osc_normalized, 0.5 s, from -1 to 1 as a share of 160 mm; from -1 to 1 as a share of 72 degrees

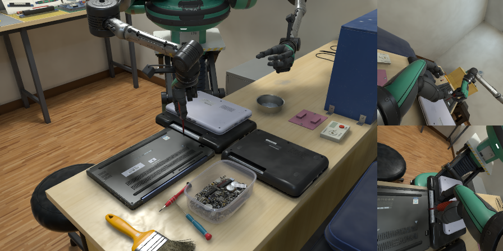R 490 -71 99, 9 8 -99, -99 -12 -10, 9, tips 16 33 124, 24 58 125, 6 56 124, -10 43 56, -22 42 51. L 363 211 207, 37 -93 -2, -93 -36 -3, 42, tips 15 -18 124, 23 -75 126, 6 -75 125, -10 -40 66, -21 -39 60. Base. Camera 1373 -137 584, -85 8 -51, 11 99 -2

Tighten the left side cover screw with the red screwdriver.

[0.003, 0.010, -0.022, 0.000, 0.000, -0.076, 0.99, 0.000, 0.000, 0.000, 0.000, 0.000, 0.000, 0.000, 0.000, 0.000, 0.000, 0.000, 0.000, 0.000, 0.000, 0.000, 0.000, 0.000, 0.000, 0.000, 0.000, 0.000, 0.12, 0.000, 0.000, 0.000, 0.000, 0.000, 0.000, 0.000, 0.000, 0.000, 0.000, 0.000, 0.000, 0.000, 0.000, 0.000, 0.000, 0.000, 0.000]
